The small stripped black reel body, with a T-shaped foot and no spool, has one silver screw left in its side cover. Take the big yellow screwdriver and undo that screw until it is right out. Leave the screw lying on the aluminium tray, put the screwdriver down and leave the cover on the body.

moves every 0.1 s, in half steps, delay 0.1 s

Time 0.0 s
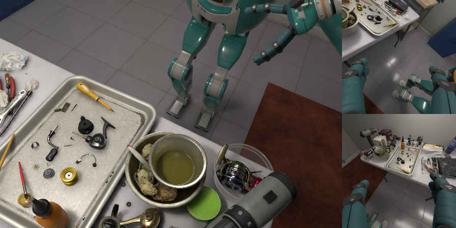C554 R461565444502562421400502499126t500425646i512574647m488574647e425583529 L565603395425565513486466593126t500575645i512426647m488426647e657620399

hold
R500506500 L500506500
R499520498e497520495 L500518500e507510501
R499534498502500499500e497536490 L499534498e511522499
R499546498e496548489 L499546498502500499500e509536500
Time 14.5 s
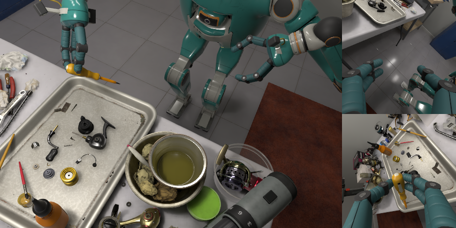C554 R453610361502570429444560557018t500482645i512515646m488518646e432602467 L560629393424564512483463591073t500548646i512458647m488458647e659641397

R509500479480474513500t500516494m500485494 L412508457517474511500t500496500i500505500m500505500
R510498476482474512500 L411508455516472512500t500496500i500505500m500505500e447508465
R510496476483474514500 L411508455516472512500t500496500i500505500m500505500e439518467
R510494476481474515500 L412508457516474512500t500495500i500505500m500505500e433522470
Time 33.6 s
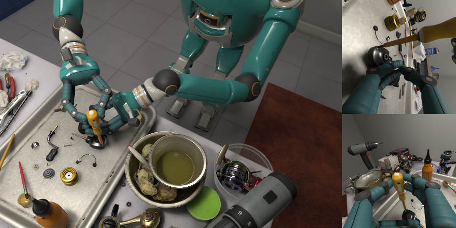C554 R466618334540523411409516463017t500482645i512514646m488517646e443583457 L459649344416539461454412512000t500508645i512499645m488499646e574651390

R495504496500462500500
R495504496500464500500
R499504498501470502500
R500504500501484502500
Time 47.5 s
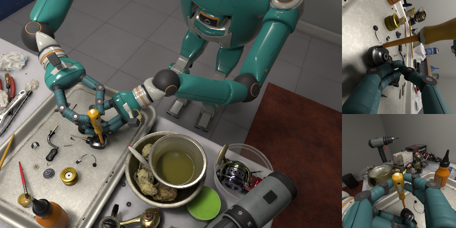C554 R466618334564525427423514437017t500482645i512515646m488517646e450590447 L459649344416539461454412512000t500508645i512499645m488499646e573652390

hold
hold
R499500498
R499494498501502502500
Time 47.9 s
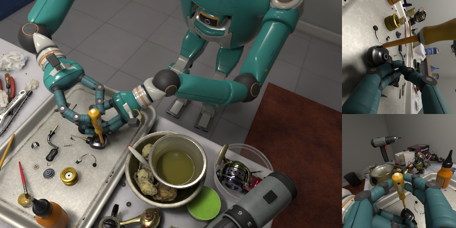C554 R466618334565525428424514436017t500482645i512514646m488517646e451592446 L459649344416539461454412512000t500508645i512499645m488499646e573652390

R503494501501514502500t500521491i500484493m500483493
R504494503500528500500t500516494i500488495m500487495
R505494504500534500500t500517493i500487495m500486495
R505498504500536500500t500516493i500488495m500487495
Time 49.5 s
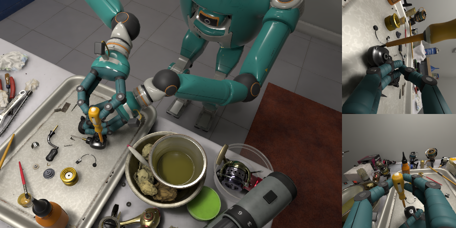C554 R468617335477526406405514527018t500481645i512515646m488517646e441600454 L459649344416539461454412512000t500508645i512499645m488499646e573651390

R505500497500538500500t500516493i500488495m500487495
R508500498500538500500t500519492i500486494m500485494
R506502499500530500500t500521491i500484493m500483493e545496462
R502504499501520502500t500517493i500487495m500486495
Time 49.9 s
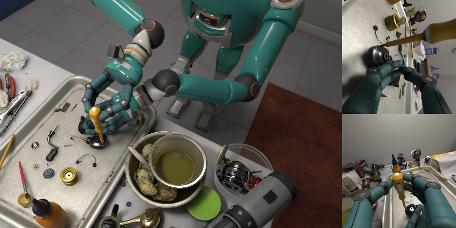C554 R469617335453526416415514552017t500482645i512515646m488517646e450601444 L459649344416539461454412512000t500508645i512499645m488499646e573651390

R499506498501512502500i500488495m500487495
R499508498
R502508499
R500508500
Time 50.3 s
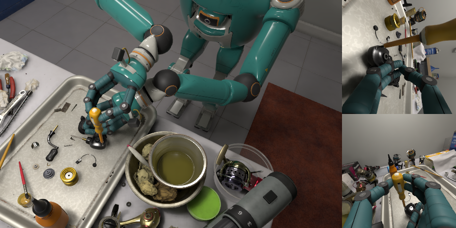C554 R469618335446525420419513558018t500481645i512515646m488517646e455600441 L459649344416539461454412512000t500508645i512499645m488499646e573651390

R499508498
Ri500487495m500486495
Rt500520492i500485494m500484494
Rt500522490i500483493m500482493
Rt500523489i500482492m500481492
R496506502502486499500
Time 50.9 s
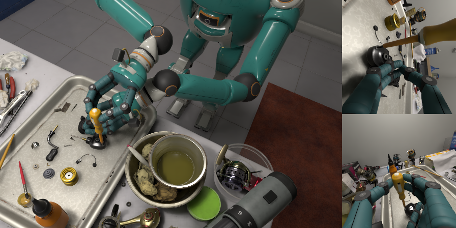C554 R469618335446525419419513558017t500482645i512515646m488517646e455601441 L459649344416539461454412512000t500508645i512499645m488499646e573651390

R494506501502470499500
R489508501500462500500
R491508500500460500500
R491506500502460499500
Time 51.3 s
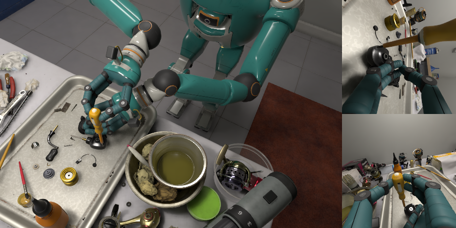C554 R469618335461525411411513543017t500482645i512514646m488517646e447601447 L459649344416539461454412512000t500508645i512499645m488499646e573651390

R491506500502460499500 Lt500497500
R493508499502460499500e468492541
R492508498502460499500e475486534
R492508498502458499500e481480531 Lt500498499
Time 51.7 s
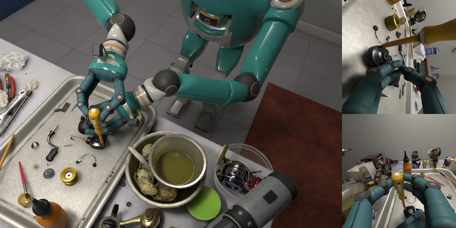C554 R468618335488525404402513515017t500482645i512514646m488517646e439600456 L459649344416539461454412512000t500507645i512499645m488499646e573651390

R493508499502458499500e489470522
R493510499502462499500e500458512 Le501504502
R495510498500466500500
R492508498500468500500
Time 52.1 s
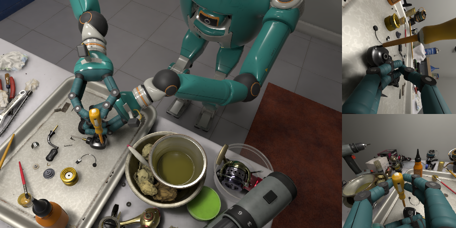C554 R467618335517526405402514486017t500482645i512514645m488517646e437594461 L459649344416539461454412512000t500507645i512499645m488499646e573651390

R491508496500464500500e541438475
R491506496502462499500e541466466
R492506498503460501500e537494459
R494506497501460502500
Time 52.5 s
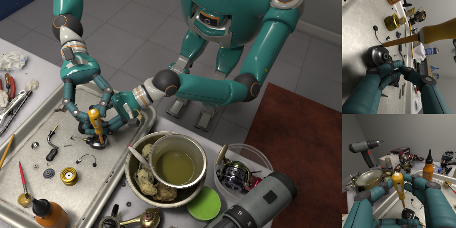C554 R467618334541525412409514461017t500482645i512514645m488517646e444582457 L459649344416539461454412512000t500507645i512499645m488499646e573652390

R495506496500462500500
R496506497502466499500
R500506500503480501500
hold
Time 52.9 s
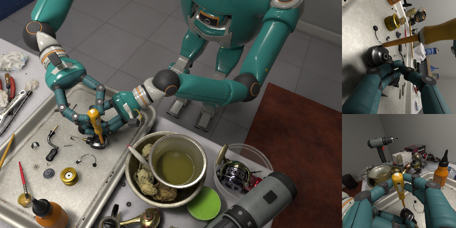C554 R466618334563525427423514438017t500482645i512514645m488517646e451589446 L459649344416539461454412512000t500507645i512499645m488499646e573651390

hold
hold
R500500500
R500494500500502500500
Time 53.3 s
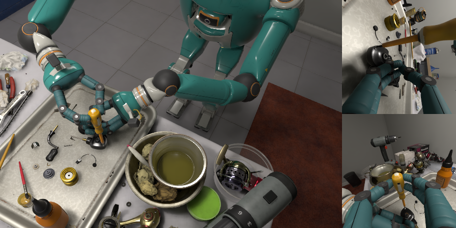C554 R466618334565526429424513436017t500482645i512514645m488517646e452591445 L459649344416539461454412512000t500507645i512499645m488499646e573651390

R501492502500514500500t500521491i500485494m500483494
R504494503500528500500t500516494i500488496m500487496
R505498504500534500500
R505500504500536500500i500488495m500487495
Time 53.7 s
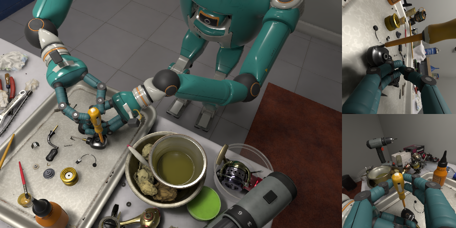C554 R467617334557526422418514445017t500482645i512515646m488517646e449584450 L459649344416539461454412512000t500507645i512499645m488498646e573651390

R504500503500538500500
R504500503500536500500
R505504502501534502500
R505504502503530501500
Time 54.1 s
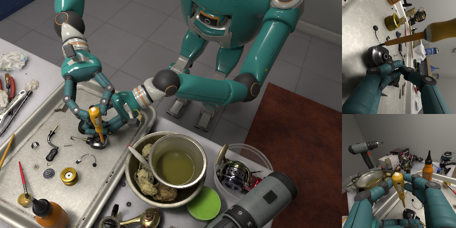C554 R467617335534525409406514469018t500481645i512515646m488517646e442582459 L459649344416539461454412512000t500507645i512499645m488498646e573651390

R503502501502530499500t500518493i500487495m500486495e473576508 Le500502500
R502500499498534501500t500516493i500488495m500487495
R502498499498538501500t500519492i500486494m500485494
R504496500497538499500t500521491i500484493m500483493
